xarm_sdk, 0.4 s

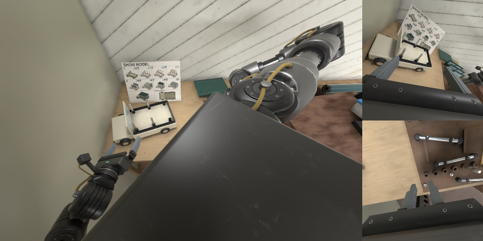R 147 -496 173, 0 0 -100, -74 -67 1, 30. L 386 -69 317, 52 -77 -38, -68 -64 36, 110. Base. Head -52 57. Camera 93 -55 788, 33 -42 -84, -79 -62 0
right.set_servo_cartesian([147.2, -495.9, 173.2, 179.7, 0.0, -47.8])
right.set_gripper_position(230)
left.set_servo_cartesian([385.7, -68.6, 316.8, 136.1, -58.6, -7.7])
left.set_gripper_position(850)
base.move(0.0, 0.0, 0.0)
head.move(-52.0, 57.4)

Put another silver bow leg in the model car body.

right.set_servo_cartesian([64.3, -553.8, 154.8, 179.7, -0.1, -47.7])
left.set_servo_cartesian([385.7, -68.2, 316.9, 136.1, -58.6, -7.7])
base.move(0.1, -0.1, 0.0)
head.move(-51.9, 57.4)
